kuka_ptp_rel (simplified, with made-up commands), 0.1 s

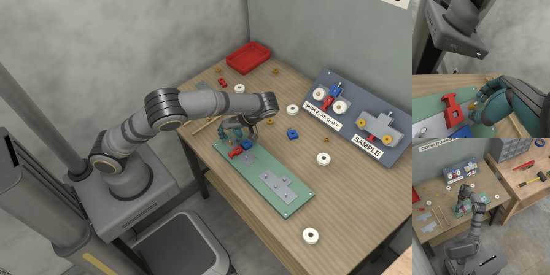R joints 45 46 32 87 3 85 -135, 404 -82 44, -10 4 -99, -50 86 9, 29, tips 13 19 104, 18 61 105, 3 60 105. Torso joints 542. Base. Camera 70 -662 891, 25 59 -77, 80 -57 -17

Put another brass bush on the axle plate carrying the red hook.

PTP_REL {A1 0.04, A2 -0.46, A3 0.14, A4 -0.05, A5 0.21, A6 0.45, A7 0.16}
GRIP(30.1)
